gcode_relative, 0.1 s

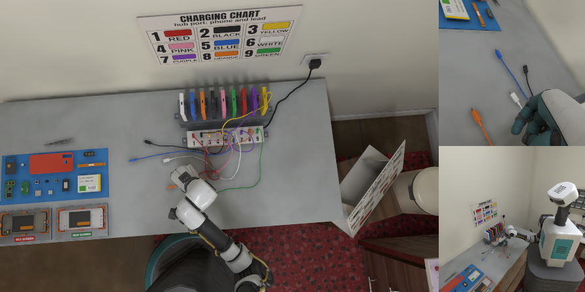R 388 -273 918, -15 5 -99, 98 15 -14, 7, tips 18 31 106, 18 63 108, 6 43 74, -10 41 66, -21 39 59. Base. Camera 262 -350 2091, 14 -9 -99, -56 -83 -1

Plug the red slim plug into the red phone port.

G91 G1 X-11.6 Y6.1 Z-6.9 A5.5 B-0.7 C3.1 S7.0
